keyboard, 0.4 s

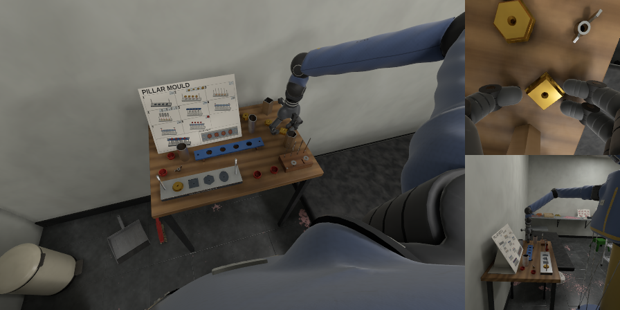R 259 774 722, -1 100 1, 92 0 38, 50, tips 0 -37 160, 15 35 161, -15 35 161. Head -22 53. Camera 785, 0 81 59, 100 0 0

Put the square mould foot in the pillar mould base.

> x15 thumb 0 9 -2 index 0 -9 -2 middle 0 -9 -2
